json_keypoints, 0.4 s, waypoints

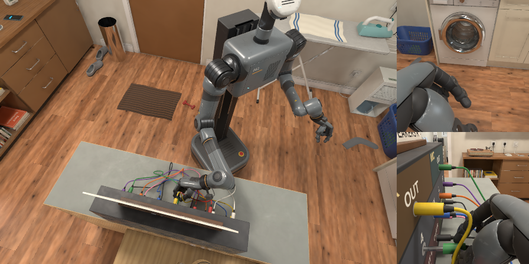R 360 -587 110, 17 -59 -79, -89 -43 13, 1, tips 15 35 123, 25 59 124, 6 45 64, -13 42 58. L 482 239 87, 48 -30 -83, -35 -93 14, 12, tips 17 -27 123, 25 -66 125, 6 -44 75, -13 -40 67. Base. Camera 594 -684 1076, -43 31 -85, 52 85 5
{"right": {"points": [340.0, -517.1, 205.6, 369.4, -582.9, 109.1, 351.1, -591.8, 111.8], "thumb": [15.1, 35.0, 123.4], "index": [24.6, 59.1, 124.5], "middle": [5.6, 45.0, 64.4], "ring": [-13.4, 41.9, 58.1]}, "left": {"points": [424.8, 275.7, 185.7, 476.4, 224.5, 88.9, 487.4, 254.0, 84.4], "thumb": [17.2, -26.6, 123.2], "index": [25.2, -66.1, 124.6], "middle": [5.6, -43.8, 74.6], "ring": [-13.1, -40.2, 66.8]}, "base": [0.0, 0.0, 0.000]}

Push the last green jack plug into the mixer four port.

{"right": {"points": [345.1, -521.4, 204.5, 374.3, -587.3, 108.0, 356.5, -596.0, 110.6], "thumb": [17.1, 41.3, 121.8], "index": [23.6, 52.2, 122.5], "middle": [5.6, 45.1, 63.5], "ring": [-13.6, 42.9, 57.3]}, "left": {"points": [424.6, 275.2, 186.2, 476.2, 224.0, 89.4, 487.2, 253.6, 84.9], "thumb": [16.7, -26.0, 123.1], "index": [25.3, -66.0, 124.6], "middle": [5.6, -43.7, 73.9], "ring": [-13.3, -39.8, 66.6]}}
